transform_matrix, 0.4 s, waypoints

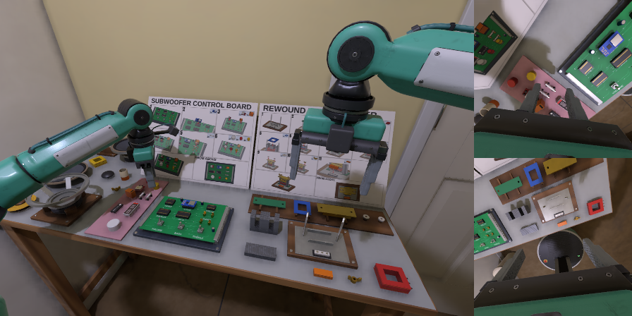R 501 9 246, 0 0 -100, 0 -100 0, 110. L 552 496 82, 0 -1 -100, -76 -64 0, 47. Base. Camera 138 37 477, 80 33 -50, 38 -92 0
right matrix: 1.000 -0.001 -0.002 0.501 -0.001 -1.000 -0.002 0.009 -0.002 0.002 -1.000 0.246; gripper: 0.110
left matrix: 0.645 -0.764 0.003 0.552 -0.764 -0.645 -0.010 0.496 0.010 0.004 -1.000 0.082; gripper: 0.047
base: 0.000 0.000 0.000

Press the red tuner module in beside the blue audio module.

right matrix: 1.000 -0.001 -0.002 0.501 -0.001 -1.000 -0.001 0.009 -0.002 0.001 -1.000 0.246
left matrix: 0.998 -0.069 0.002 0.557 -0.069 -0.998 -0.006 0.549 0.002 0.006 -1.000 0.081
